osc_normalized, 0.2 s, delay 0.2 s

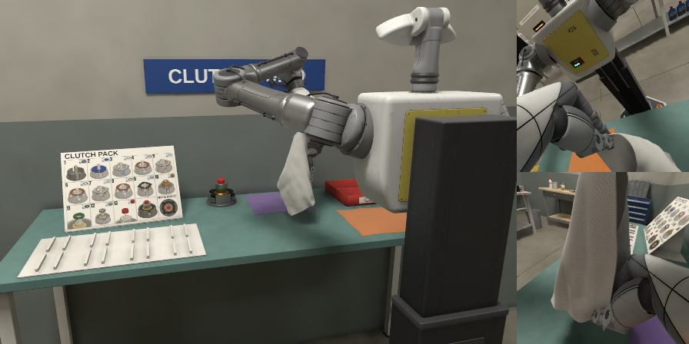R 569 111 139, -47 0 -88, -6 100 4, 0, tips 17 39 136, 25 53 135, 8 55 137, -11 45 61. L 534 139 359, -1 0 -100, 94 35 -1, 0, tips 17 -43 135, 18 -55 135, 7 -49 68, -11 -46 60. Base. Camera -825 635 564, 94 -23 -25, -24 -97 0

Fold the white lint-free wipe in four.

[0.000, 0.000, 0.000, 0.000, 0.000, 0.000, 1.00, 0.000, 0.000, 0.000, 0.000, 0.000, 0.000, 0.000, 0.000, 0.000, 0.000, 0.000, 0.000, 0.000, 0.000, 0.000, 0.000, 0.000, 0.000, 1.00, 0.000, 0.000, 0.000, 0.000, 0.000, 0.000, 0.000, 0.000, 0.000, 0.000, 0.000, 0.000, 0.000, 0.000, 0.000]
